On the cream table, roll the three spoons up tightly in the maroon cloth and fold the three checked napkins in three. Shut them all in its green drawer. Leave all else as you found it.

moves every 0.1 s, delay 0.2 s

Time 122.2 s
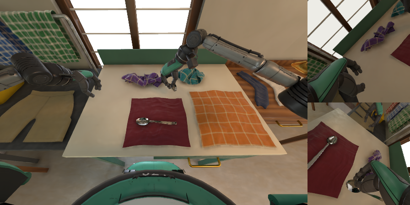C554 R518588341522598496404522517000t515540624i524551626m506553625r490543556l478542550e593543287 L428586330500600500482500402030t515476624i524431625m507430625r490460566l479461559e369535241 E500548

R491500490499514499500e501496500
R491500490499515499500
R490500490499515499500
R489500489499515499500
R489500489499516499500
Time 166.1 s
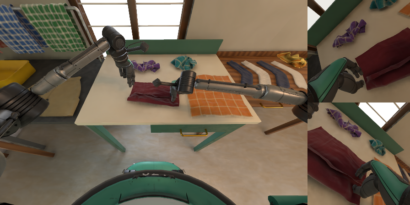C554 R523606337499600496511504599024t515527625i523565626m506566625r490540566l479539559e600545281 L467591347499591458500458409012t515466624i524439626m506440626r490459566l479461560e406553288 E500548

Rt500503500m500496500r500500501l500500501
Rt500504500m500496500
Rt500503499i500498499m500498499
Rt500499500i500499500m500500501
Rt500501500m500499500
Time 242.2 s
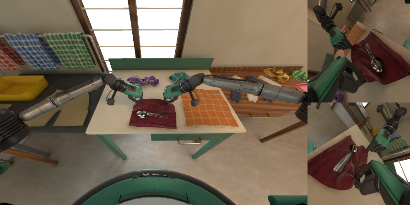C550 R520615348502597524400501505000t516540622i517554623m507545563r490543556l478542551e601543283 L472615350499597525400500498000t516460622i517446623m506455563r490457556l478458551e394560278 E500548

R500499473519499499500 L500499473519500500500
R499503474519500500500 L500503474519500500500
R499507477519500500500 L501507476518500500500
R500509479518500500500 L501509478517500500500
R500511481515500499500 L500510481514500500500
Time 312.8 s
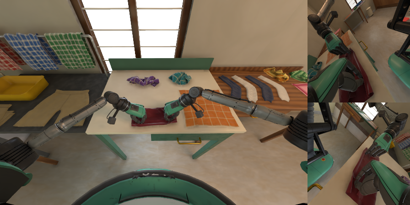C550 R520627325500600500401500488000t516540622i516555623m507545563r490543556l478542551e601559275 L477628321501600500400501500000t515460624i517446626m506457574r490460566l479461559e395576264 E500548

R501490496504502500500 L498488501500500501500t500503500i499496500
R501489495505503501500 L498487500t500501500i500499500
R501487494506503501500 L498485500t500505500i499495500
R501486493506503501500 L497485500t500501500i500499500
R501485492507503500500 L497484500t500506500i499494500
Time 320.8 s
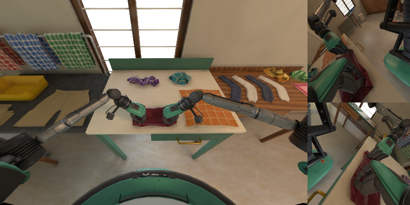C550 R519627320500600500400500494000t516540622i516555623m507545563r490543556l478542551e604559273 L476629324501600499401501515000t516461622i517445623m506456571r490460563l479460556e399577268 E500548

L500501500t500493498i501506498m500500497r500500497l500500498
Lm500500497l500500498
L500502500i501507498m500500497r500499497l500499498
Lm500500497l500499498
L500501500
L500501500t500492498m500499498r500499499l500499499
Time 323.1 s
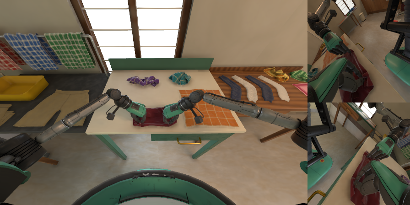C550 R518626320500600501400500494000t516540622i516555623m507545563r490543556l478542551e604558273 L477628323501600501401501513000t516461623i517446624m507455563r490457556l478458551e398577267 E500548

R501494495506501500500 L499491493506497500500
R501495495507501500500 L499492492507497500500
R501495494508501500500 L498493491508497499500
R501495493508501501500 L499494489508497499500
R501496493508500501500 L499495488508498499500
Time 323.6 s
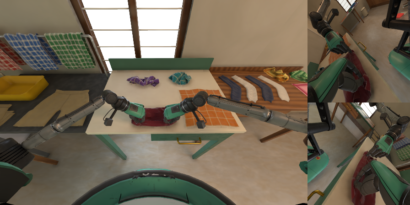C550 R519623318500599511400500496000t516540622i516555623m507545563r490543556l478542551e608556269 L476624321501599511400500508000t516461623i517446624m507455563r490457556l478458551e393575262 E500548

R501497493507500500500 L499497489507498500500
R500497494506500500500 L499498491506499500500
R500498497504501500500 L500499495504499500500
hold
hold
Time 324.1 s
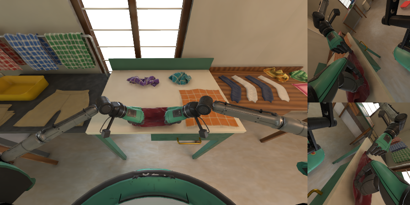C550 R519621316499597524400500497000t516540622i516555623m507545563r490543556l478542551e612554264 L476622316501597524400500504000t516460623i517446624m507455563r490457556l478458551e387572256 E500548

hold
R500498496505500500500 L499497496504500500500
R501495493510500500500 L499493491509499499500
R501492491512500501500 L498491489512499499500
R501490493511501501500 L499490490512499500500
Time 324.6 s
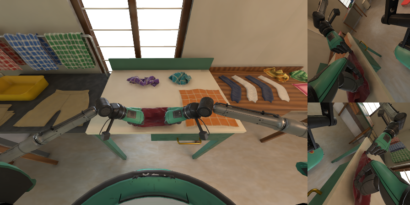C550 R519621315499596528400500497000t516540622i516555623m507545563r490543556l478542551e613554263 L476621315501596528400500504000t516460623i517446624m507455563r490457556l478458551e386572254 E500548

R501490497508501500500 L499489495509499500500
R500489502506501500500 L500488500505499500500
R500488506504501500500 L499487506503499500500
R500487509503501500500 L499486510503499500500
R500486512 L499486513
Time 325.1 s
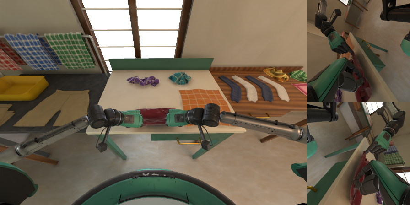C550 R519616314499590544400500499000t516540622i516555623m507545563r490543556l478542551e616552258 L475616313501590543400500502000t516460623i517446624m507455563r490457556l478458551e381568249 E500548

R500486515501501500500 L500486514502500500500
R500488517 L499488515
R500491517 L499490517499499500500
R500492518498500500500 L500491519497499500500
R501492520495500500500 L500492520495500500500
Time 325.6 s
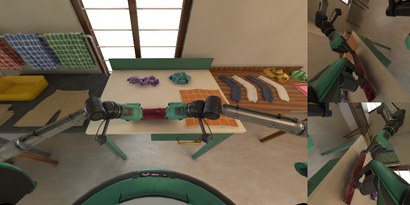C550 R519610319500589546400500500000t516540622i516555623m507545563r490543556l478542551e615551260 L475609318501588547400500501000t516460623i517445624m507455563r490457556l478458551e382568252 E500548

R501493521492500500500 L500493522492500500500
R500494522491500500500 L499494523491500500500
R500496523490500500500 L500495523490500500500
R500498523489500499500 L500497522489500500500
R500501522488500499500e484500522 L500500522488500500500
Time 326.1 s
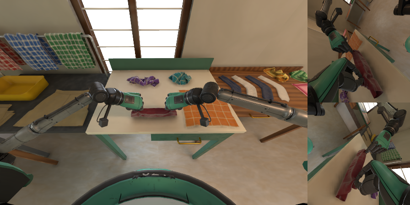C550 R519606330500593538400500500000t516540622i516555623m507545563r490543556l478542551e612551267 L475605329501593537400501501000t516460623i517445624m507455563r490457556l478458551e388570261 E500548

R500503522487500500500 L499503523487500500500
R501505522486500500500 L500506523486500501500
R501507521485500500500 L500507522486500501500
R500508520486500500500 L500508520487500500500
R500508518487501500500 L500508518487500500500
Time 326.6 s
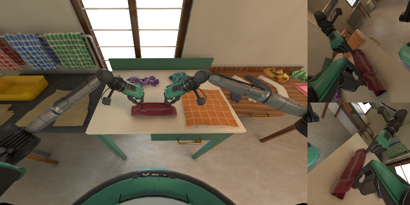C550 R519607339500598519400500500000t516540622i516555623m507545563r490543556l478542551e603552278 L475606339501598518400501501000t516460623i517445624m507455563r490457556l478458551e398571273 E500548

R500509516489501499500 L500509515489500500500
R500509514491500499500 L500509514490500500500
R500511512492500499500 L499510512491500500500
R500511511492500500500 L500510512492500500500
R500512510492500500500 L500511510493500501500
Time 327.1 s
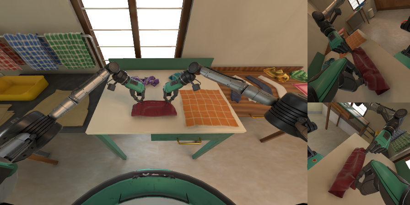C550 R520611348500600496400500500000t516540622i516555623m507545563r490543556l478542551e591554287 L475610347501600496400501501000t516460623i517445624m507455563r490457556l478458551e409570283 E500548

R500511509493500500500 L500511509494500501500
R500510507495500499500 L500511507495500500500
R500509505496500500500 L500509506496500500500
R500506503497500500500 L500506503497500500500
hold
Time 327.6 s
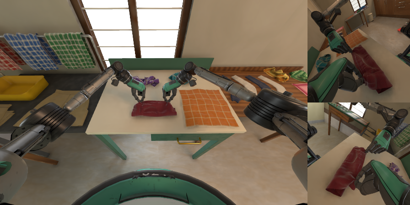C550 R519617353500598481400500500000t516540622i516555623m507545563r490543556l478542551e580556292 L475616352500598481400500501000t516460623i517446624m507455563r490457556l478458551e418568289 E500548

hold
hold
hold
hold
hold
hold
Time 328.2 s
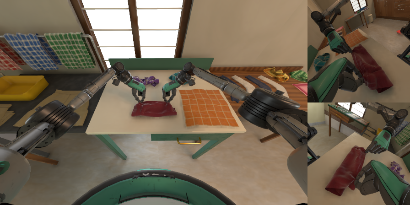C550 R519619354500598479400500500000t516540622i516555623m507545563r490543556l478542551e577557293 L475618353500598479400501501000t516460623i517446624m507455563r490457556l478458551e420567290 E500548

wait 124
R501500502501500500500 L500500502501500500500
R501502504502500500500 L500502504502500500500
R501503506503500500500 L500503506503500501500
R500504506503500499500 L499504507503500501500
R500504507503500499500 L499505508503500500500
R501505507504501500500 L499506507503500500500
R501505507504501500500 L499506507504500500500
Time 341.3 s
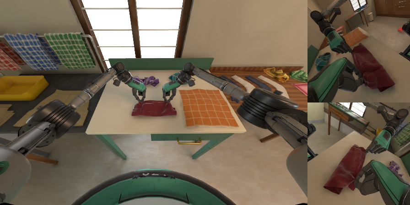C550 R520620356500598482400500500000t516540622i516555623m507545563r490543556l478542551e576557294 L475619356500598482400500501000t516460623i517445624m507455563r490457556l478458551e421567291 E500548

R501506506504500500500 L499506507504499500500
R501506506504500500500 L499507506504500500500
R501507506503500500500 L499508506504500500500
R501507505503500500500 L499508505503500501500
R501507504503500500500 L499508504503500500500
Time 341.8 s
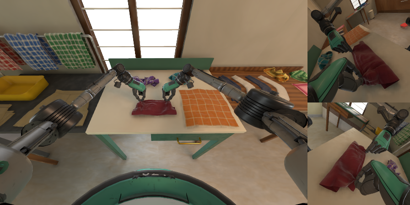C550 R520623359500599488400500500000t515540622i516555623m507545563r490543556l478542551e575558294 L475622359500599487400500500000t516460623i517445624m507455563r490457556l478458551e423567291 E500548

R501506503503500500500 L499507503503500500500
R501505503 L499506502
L500503502
L500501501
R501500500
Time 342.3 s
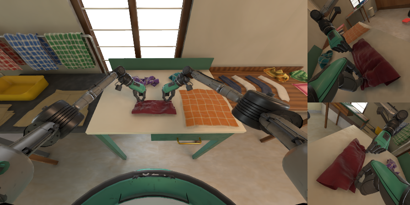C550 R520626362500600493400500500000t515540622i516555624m507545563r490543556l478542551e573559294 L475627362500600493400500501000t516460623i517445624m507455563r490457556l478458551e424568291 E500548

hold
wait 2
Rt501507498 Lt501492497i501509497m500500501r500500501l500501501
R500501500i501493498 L500500500t500499499i500503499m500501505r500500503
Rt501503499i501497499m500500502r500499502l500499501 L500501500t500509501i499493501m500501509r500502507l501503505
R499502500t500496501i500502501m499500504r500499503l500499503 L500501500t500508502i499495501m500501506r500502508l501502505
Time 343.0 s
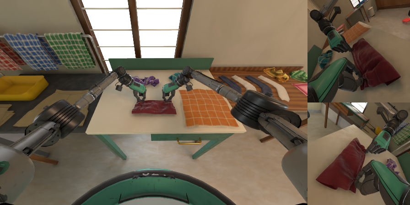C550 R520627362500600493400500500000t515540622i516555624m507545563r490543556l478542551e573559294 L475627362500600493400500501000t516460623i517445624m507455563r490457556l478458551e425568291 E500548

Rt500485502i499513502m499499510r500498508l501497506 L500501500t499513502i498488501
R499501500501500500500t499483502i498515502r500498507l501498507 Lt500511500i499490500m499500502r500501503
Rt500488501 L501500500t500508500r500500502l500500502
Ri499504500m500500502r500499503 Lm500500502r500500501
Rt500499500m500500501 Lm500500502
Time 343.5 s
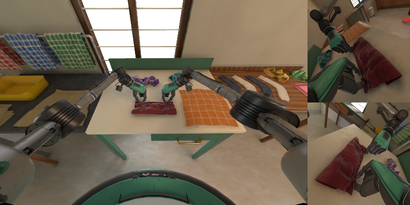C550 R520628362500600493400500501006t515532624i516562625m506544570r490541562l478539556e572559294 L475628362500600493400500500009t515470625i515436626m507456570r490459565l478461557e425568292 E500548

Rm500500501 Lm500500502l501500502
hold
hold
hold
R499489499498502500500t500497500i500503500 L500489499499498500500t500503500i500497500
R499479499497504500500t500498500i500502500e509489502 L500479499498496500500
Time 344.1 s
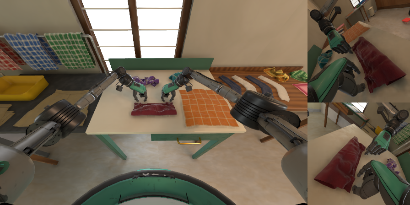C550 R520628362500600494400500501017t515524624i515569626m506544574r490540566l479539559e573559294 L475628362500600493400500501017t515476624i515430625m506457574r490459566l479461560e425567292 E500548

R499475499497506500500t500495500i500505500 L501476499498494500500t500505500i500495500
R500479498497507500500t500498500i500502500 L501480497497492499500t500503500i500498500
R500484497496509500500t500494500i500506500 L501485496497491499500t500505500i500495500
R500487497496511501500t500498500i500501500 L502487496497490499500t500502500i499498500
R500489495496512501500t500494500i500506500 L503489496496488499500t500505500i499495500
